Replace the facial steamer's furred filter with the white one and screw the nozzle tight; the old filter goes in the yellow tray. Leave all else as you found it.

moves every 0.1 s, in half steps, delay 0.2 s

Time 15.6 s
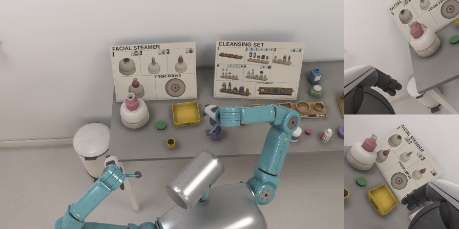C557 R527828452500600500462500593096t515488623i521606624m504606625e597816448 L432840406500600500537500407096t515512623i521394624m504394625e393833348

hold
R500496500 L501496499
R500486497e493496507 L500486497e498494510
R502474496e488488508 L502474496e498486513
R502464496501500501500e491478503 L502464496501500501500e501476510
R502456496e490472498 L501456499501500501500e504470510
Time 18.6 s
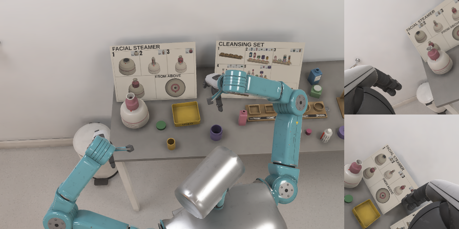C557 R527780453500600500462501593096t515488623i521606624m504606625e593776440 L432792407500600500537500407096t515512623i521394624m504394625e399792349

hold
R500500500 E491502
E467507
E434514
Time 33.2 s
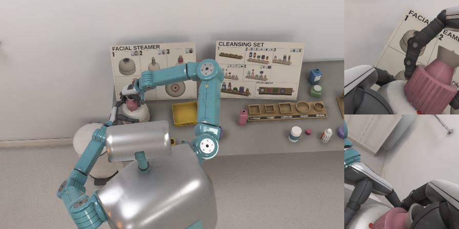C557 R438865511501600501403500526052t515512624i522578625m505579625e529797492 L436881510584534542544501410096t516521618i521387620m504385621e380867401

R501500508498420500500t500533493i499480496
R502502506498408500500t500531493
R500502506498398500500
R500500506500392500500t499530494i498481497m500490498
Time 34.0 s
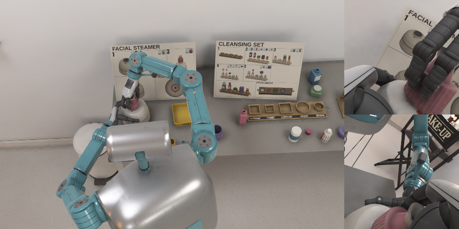C557 R439865511499600501459500409052t517513625i521580625m504580626e501814493 L436881510584534542544501410096t516521619i521387620m504385621e379866401

R498500502500476498500
Rt497529494i499479496 Lt498466506i499521505m500517503
Rt498531493i499477495m500488497 Lt498465506
R500500500500500500500m500487497
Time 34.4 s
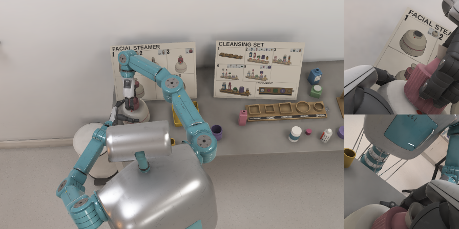C557 R439865511500600500486500401052t516513624i521580626m504580626e489815490 L436881510584534542544501410096t516520619i522387620m505385621e379866401

hold
R498500502t499532493
hold
Rt500527495i499481497m501489498
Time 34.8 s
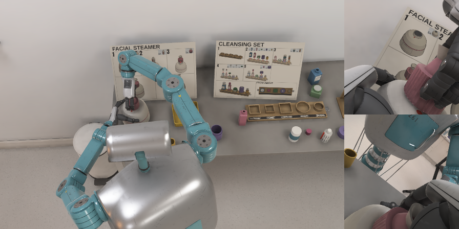C557 R439865511500600500487500401052t515513624i521580625m504580626e490815490 L436881510584534542544501410096t516520619i522387620m505385621e379866401

R496500502500498500500t500512499i500492499m500495499
R496500502500494500500t500499500i500501500m500501500
R496502500500498500500
R496502500500508500500t499498500i500501500m500501500
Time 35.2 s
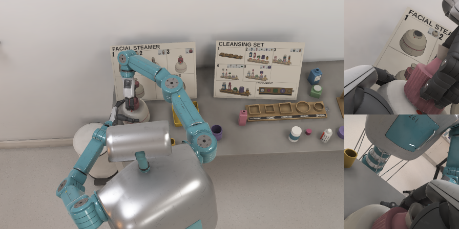C557 R439865511500600500489500401054t516512625i522581625m504581626e488815489 L436881510584534542544500410096t516520619i522387620m505385620e379866401

R498502500500544500500t498498500i500501500m500502500
R498502500500586500500t499496500i499504500m500504500
R502500500500608500500t499494500i499507500m500506500e640496529 Lt497467506i498520506
R502498498498614502500t500496500m500504500
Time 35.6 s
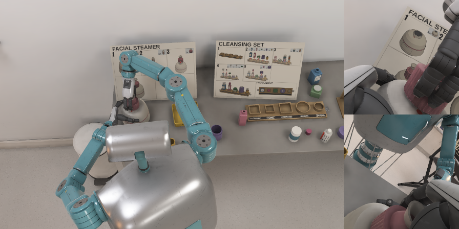C557 R438865511500600501459501409060t515509625i522584625m504584626e500816493 L436881510585534541544500410096t516520619i522387619m505384620e379866401

R500498498498614502500i500501500e620480502 Lt497469506i498519506
R500498500498614502500e601464492 Lt497470505i499518505m500517503
R500498498500602502500t500501500 Lt497472505i499517505m500516503
R500502498498586504500e543452489 L502504500
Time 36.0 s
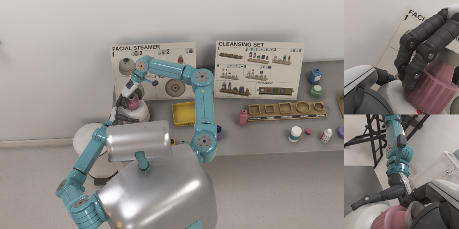C557 R438865512502600501405502469068t515505625i521588625m504588626e525811494 L436881510584534541544500410096t516520619i522386620m505384620e379866401

R500500500498578504500 Lt497473505
R500500500500574502500
R500500498500574500500e498478496
R500500498500574500500e492512503
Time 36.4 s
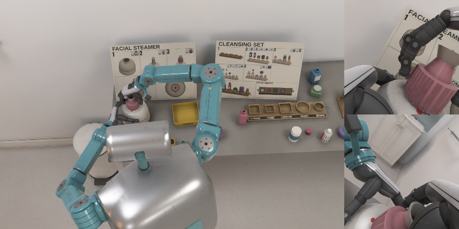C557 R438865511501600500404501528067t515506625i521588625m504588626e531801492 L436881510585534541544500410096t516519619i522386619m505384620e379866401

R500500502500584502500e477528508
R498500502500598502500
R498500502500606500500
R498500502502612500500e409490503
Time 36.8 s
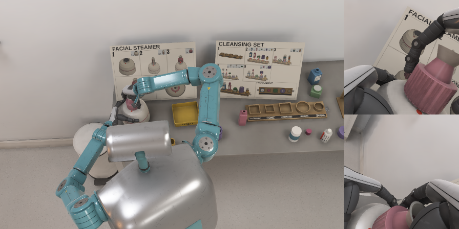C557 R438865511500600499438501579067t515506625i521588625m504588626e526803494 L436881510585534541544500410096t516520619i522386619m505384620e379866401

R500500502502614500500
R500500500500614498500e395492489
R500502500500614498500e395494481
R500500500500614498500e398490474
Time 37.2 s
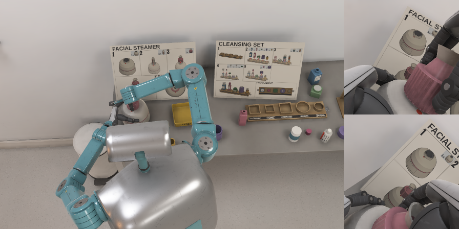C557 R438865511499600500516500599067t515506625i521588625m504588626e506802493 L436881510584534541544500410096t516520619i522386619m505384620e379866401

R502500498498614498500e403478464
R500500500500612498500t500499500m500499500
R498498500502588500500t500505500i500494500m500494500e436510475
R500502498500548500500t500510500i500490500m500490500
